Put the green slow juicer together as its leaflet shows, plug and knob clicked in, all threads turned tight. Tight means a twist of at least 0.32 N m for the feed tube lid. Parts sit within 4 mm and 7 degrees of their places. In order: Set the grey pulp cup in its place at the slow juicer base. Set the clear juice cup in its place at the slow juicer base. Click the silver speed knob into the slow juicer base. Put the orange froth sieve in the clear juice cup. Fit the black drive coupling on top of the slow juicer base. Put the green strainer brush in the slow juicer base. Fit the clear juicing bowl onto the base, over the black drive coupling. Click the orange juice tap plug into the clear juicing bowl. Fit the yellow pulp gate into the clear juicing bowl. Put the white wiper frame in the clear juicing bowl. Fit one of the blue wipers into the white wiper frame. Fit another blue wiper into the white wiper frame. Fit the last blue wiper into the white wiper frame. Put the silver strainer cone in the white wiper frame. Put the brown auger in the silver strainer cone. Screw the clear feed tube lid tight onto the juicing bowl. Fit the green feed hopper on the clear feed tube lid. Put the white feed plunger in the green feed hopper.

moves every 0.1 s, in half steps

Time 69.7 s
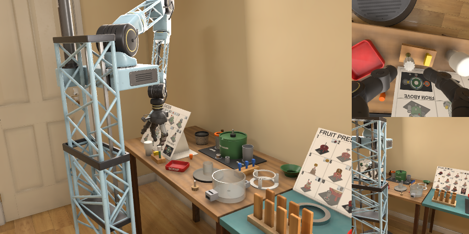C515 R471642676497600505443494582044t500465676i530625657m500533678r470623659e484462702

R502530502498500500500m500497499
R502542502t500508498i500497502m500488497r500499500
R502542500t500502500i500500499m500498500r500503498
R502536500t500506498i500499500m500492498r500502498
R500528498t500499501i500502498m500504502
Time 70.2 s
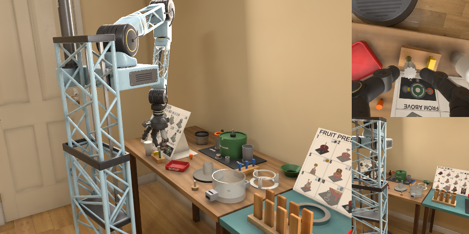C515 R472651677497600504443495582033t500470675i530623658m500526677r470621661e485471705

R498516500m500503501r500505496
hold
R500500500
Rr500501499
hold
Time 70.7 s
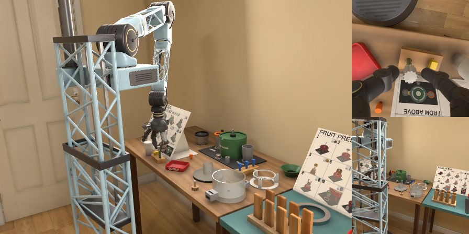C515 R471653677497600504443495582037t500469676i530624657m500529678r470625657e485474706

Rt500504500m500497500
R502498500t500505500m500495500
Rt500505500
Rt500505500m500495500
Rt500505500m500495500
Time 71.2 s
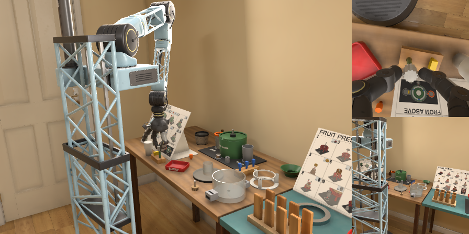C515 R472653677497600504443495582026t500474676i530624657m500523678r470624657e485473705

Rt500505500
Rt500505500m500495500
Rt500505500m500495500
Rt500503499m500496499
Rt500509496i500497503m500485494r500496504
R500492500t500516493i500494505m500475488r500493506
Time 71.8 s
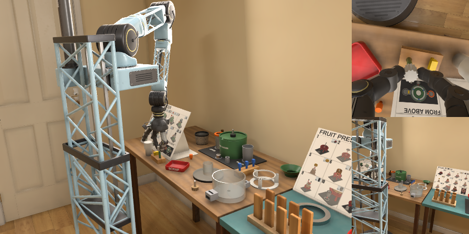C515 R472653677497600504443495582018t500479676i530624657m500520678r470624658e485473705

R500476500t500518492i500493506m500472487r500493506
R502458498t500518492i500492506m500472487r500492506
R503450492i500492506r500492506
R518452477500496500500t500518493i500492506r500492506
R542458451500492500500i500492505r500492505
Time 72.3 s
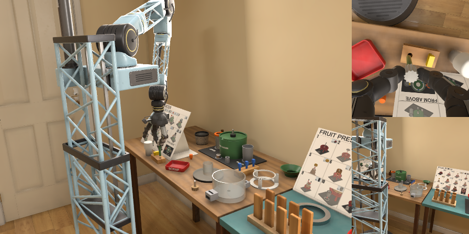C515 R473644675497600505442495581015t500480675i530613666m500519677r470612667e485464702

R572464430500488500500i500492505r500492505
R595466424500484500500i500492505r500494504
R612470433500480500500i500492505r500493504e610468421
R622476445500476500500i500492505e610464412
R629482461500474500500i500492504r500497501
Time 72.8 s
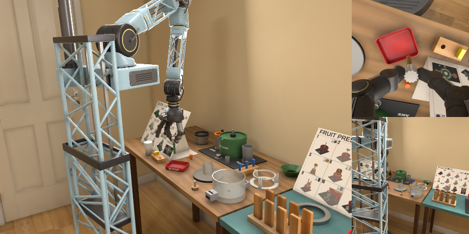C515 R496636659496600504431494572015t500480675i530601673m500519677r470602674e508456686

R631488473500474500500i500494503r500497501
R628492487498474500500r500497501
R621496496498476500500i500497501r500496502
R613500503500478500500r500495502
R602502507500482500500
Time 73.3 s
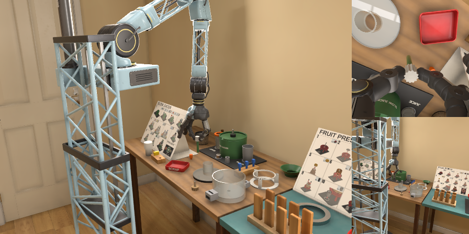C515 R527634655495600503417495555015t500480675i530594676m500519677r470597675e530450661

R594506509500484498500
R589508512500484498500
R595512515502484498500e568524397
R605514517502484500500e566534392
R603518517502486500500e558544407
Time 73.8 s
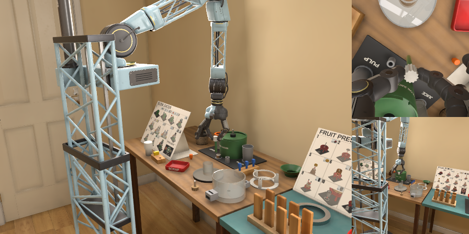C515 R552636658496600502409495542015t500480675i530594676m500519677r470594676e547454636

R588524518502490500500e546548429
R562528515500494498500
R531532508
R508526503
R498514502
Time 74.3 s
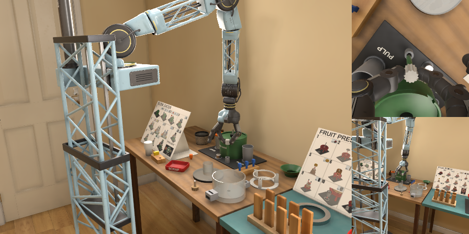C515 R565643661495600502407495537015t500480675i530594676m500519677r470594676e554464627

hold
hold
hold
hold
R500502500502498502500
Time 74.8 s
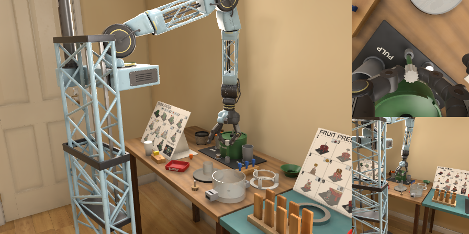C515 R565643661496600502407495537015t500480675i530594676m500519677r470594676e554464628

R500506500501498504500
R500510498
R500512500
R498512502
R498512500
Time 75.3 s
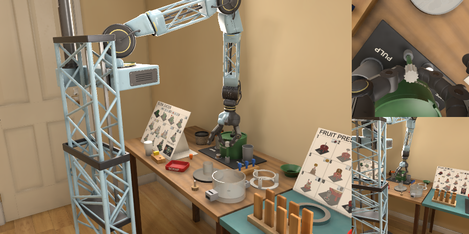C515 R565646661494600502407493536015t500480675i530594676m500519677r470594676e556467625

R500512500
R500514500
R500512500
R500512500
R500512500
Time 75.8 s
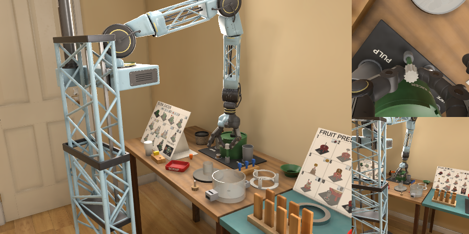C515 R565649661494600502407493536015t500480675i530594676m500519677r470594676e556470626

R498512500
R500512500
R500512500
R500512498
R498510498
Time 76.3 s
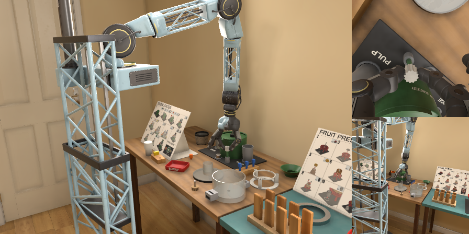C515 R565652661494600502407493536015t500480675i530594676m500519677r470594676e557473627

R498506500
R500500500
hold
hold
hold
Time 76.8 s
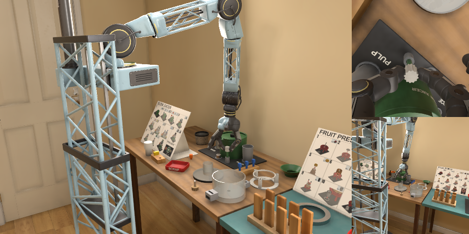C515 R565652661494600502407493536015t500480675i530594676m500519677r470594676e557473627

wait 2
Rt500513495m500478491
Rt500504499m500492498
Rt500499500m500500501
Rm500501500
Rt500499500
Rm500500499
Rt500497499m500502499
Rt500492500i500510495m500507500r500510495
Rt500491500i500517491m500508500r500519489
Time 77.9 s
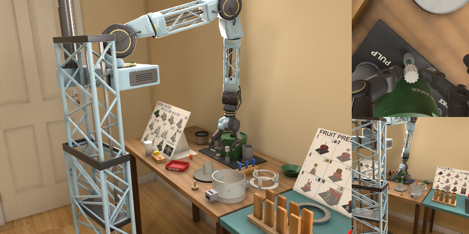C515 R565653661494600502407493536027t500474675i530598674m500525678r470598674e557473627

Rt500494501i500517491m500505501r500520489
Ri500516490r500519487
Ri500514490r500514490
Ri500512491
Ri500508493r500505496
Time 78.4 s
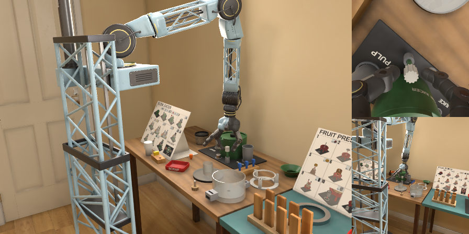C515 R565653661494600502407493536035t500470676i530622659m500528678r470623658e557473627

Ri500504496r500502498
hold
Ri500505496
Ri500505496r500503497
hold
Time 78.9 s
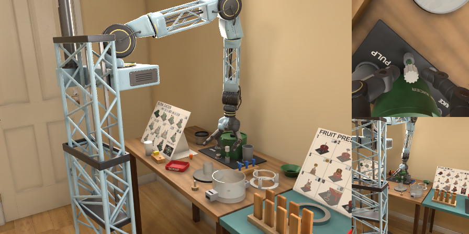C515 R565653661494600502407493536035t500470676i530623659m500528678r470622659e557473627

Ri500503497
R498488500t500497500m500503500
R498466500t500493500m500506500
R497448481500502500500t500490500m500510500
R492440444500508500500t500488500m500511500
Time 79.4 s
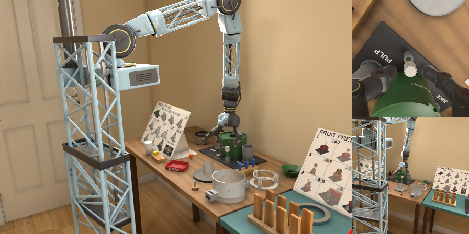C515 R564645658494600502407494537048t500463676i530625657m500535678r470622659e556468626

R487444404500516500500t500488500m500512500
R484452379498522500500t500488500m500512500
R479464368498528500500t500487500m500512500
R478472364498532500500t500487500m500512500
R478480362498536498500t500487500m500512500
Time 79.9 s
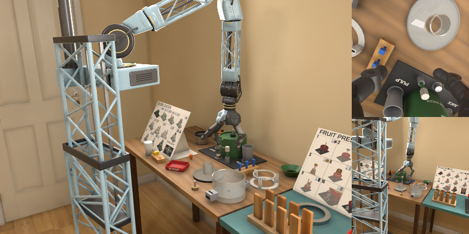C515 R560635628496600503418495557082t500446676i530625657m500552679r470622659e553453613

R480486362496538497500t500487500m500512500
R479492362496538497500t500487500m500512500
R478498362496538499500t500487499m500512499
R479506360496534499500t500487499m500512499
R480512364496532499500t500486500m500512500
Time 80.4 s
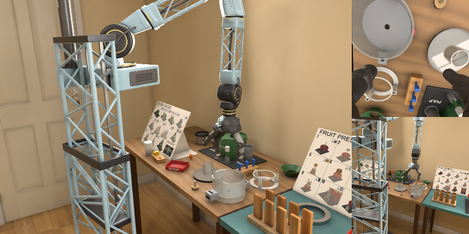C515 R555635593498600502440498580118t500429676i530625657m500570678r470622659e553450599

R482516379498526500500t500487500m500512500
R485520396498520500500t500489500m500512500
R490524423498512500500t500488500m500511500
R495530460t500488500m500511500
R498526489
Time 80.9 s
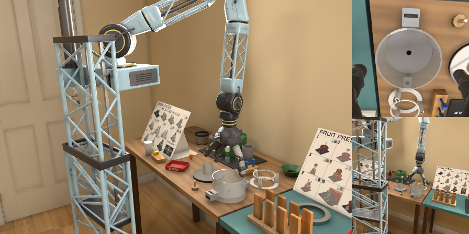C515 R552641573499600501451498587152t500410676i530625657m500589678r470622659e555456583

hold
hold
R500500502
hold
hold
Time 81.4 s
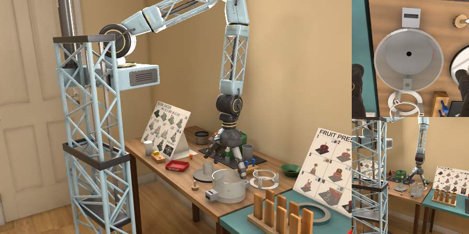C515 R552642574499600501451499587152t500407676i530625657m500590678r470622659e557458585

hold
R500516500500500498500
R500532502
R497548504
R500550500
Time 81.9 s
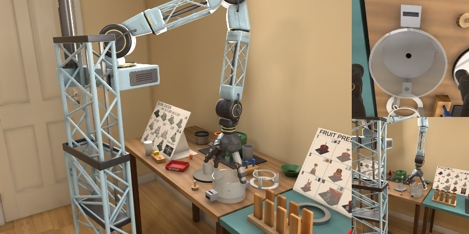C515 R552649574499600501451499587152t500407676i530625657m500590678r470622659e559464588

R500544500
R500532500e511534508
R500516500e506518503
Re502506500
Rt500501500
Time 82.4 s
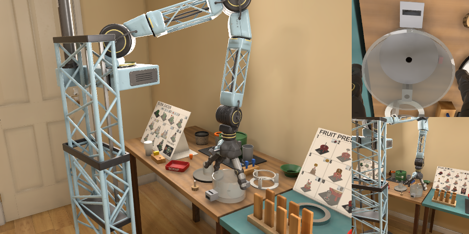C515 R552654574500600501451499587152t500407676i530625657m500590678r470622659e561471589

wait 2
Rt500503500m500497500r500503498
Rt500505500m500495500
hold
Rt500504500m500496500
Rt500499500m500496500
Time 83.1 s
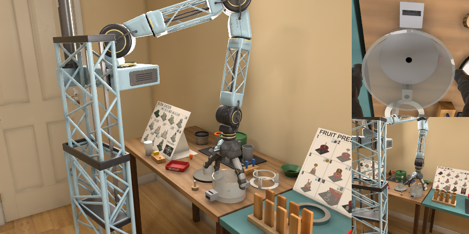C515 R552654574500600501451499587148t500413676i530625657m500584679r470624657e561471589

Rm500496500
Rm500496500
Rm500496500
Rm500496500
hold
Rt500506502i500499501m500493502r500499501
Rt500518505i500494505m500474504r500494505
Rt500531506i500493506m500455502r500493506
Rt500533506i500493506m500449500r500492506
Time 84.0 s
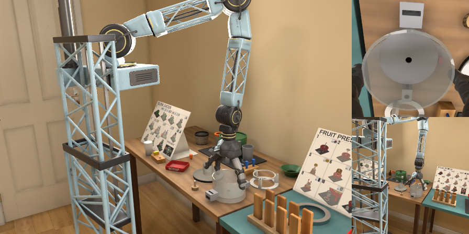C515 R552654574500600501451499587138t500415677i530621660m500576679r470620660e561471589

Rt500532505i500492506m500449499r500492506
R500500502i500492506m500448499r500492506
Ri500492506m500449499r500492505
Ri500492505r500492505
Ri500492505r500492505
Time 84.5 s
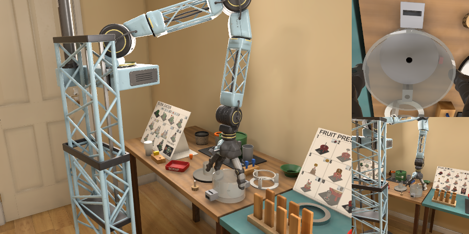C515 R552654574499600501451499587137t500417677i530610669m500577679r470609669e561471588

Ri500492505r500492505
Ri500492505m500448499r500492505
Ri500493504r500491504
Ri500496502
hold
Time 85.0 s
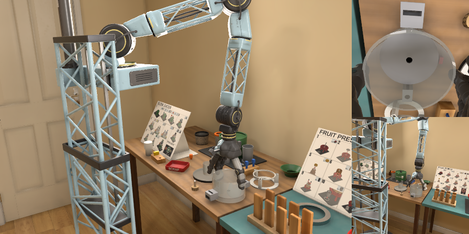C515 R552654574499600501451499587137t500417677i530599675m500577679r470596675e561471588

R500490502i500499500m500447499r500498501
R499470504
R506450523500496498500i500498501m500448499
R514436557500486498500i500497501
R520430591500476500500m500447499
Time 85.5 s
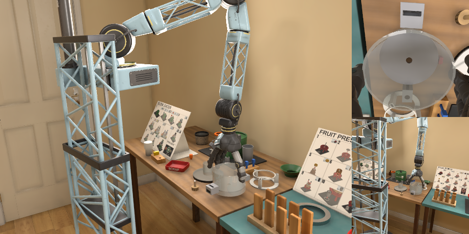C515 R553646578500600502447499585137t500417677i530597676m500577679r470594676e559463592

R524430612498466502500
R525434616498460500500
R525438620500454500500
R525442620500450500500
R527444621500448500500
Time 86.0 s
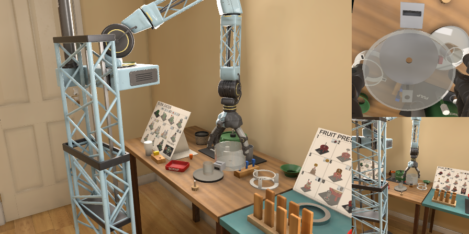C515 R559630608500600500421500561137t500417677i530595676m500577679r470594676e550446608

R526448623500444500500
R528450625502442500500
R528452625502440502500e494486475
R528454623502440502500e500496480
R528456627500440500500e502502490
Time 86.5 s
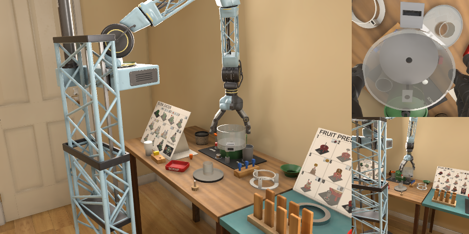C515 R566618638499600500401499515137t500417677i530595676m500577679r470594676e547440607

R527458629500442498500e507512495
R527458629502444500500e509518506
R528462627502448500500e511524516
R528474627502452500500e515534527
R527486629500458498500e519546540
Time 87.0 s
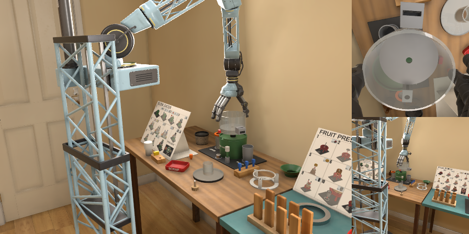C515 R573609670499600499405499467137t500417677i530595676m500577679r470594676e549445609

R524502612502468498500e518550546
R517522584502478498500
R509534550502488500500
R504536521
R501528504500500498500
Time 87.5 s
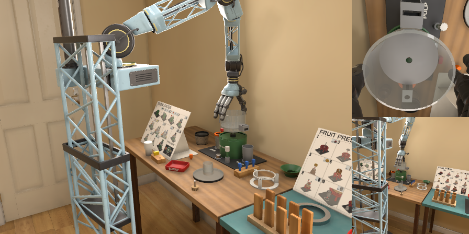C515 R577614689499600499413498451137t500417677i530595676m500577679r470594676e554457619

hold
hold
hold
hold
R500500498
